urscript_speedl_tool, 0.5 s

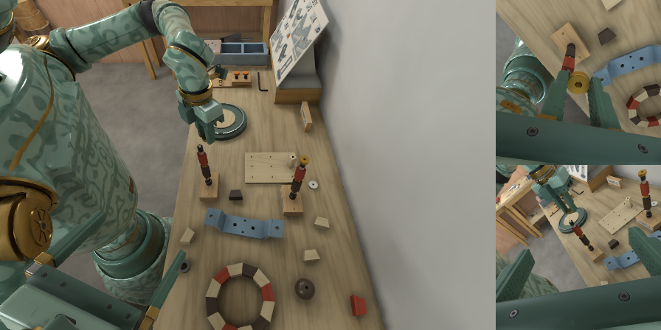R -147 314 103, 26 33 91, 89 28 -35, 110. L -105 443 415, 1 100 1, 68 0 -73, 24. Base. Camera 705, 0 81 59, 100 0 0

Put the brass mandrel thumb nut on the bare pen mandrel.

speedl(in_tool([0.000, 0.000, 0.000, 0.00, 0.00, 0.00]), a=5) # right
rq_move(0) # right
speedl(in_tool([-0.045, -0.020, 0.008, 0.00, 0.00, -0.10]), a=5) # left
rq_move(210) # left
set_base([0.000, 0.000, 0.000])
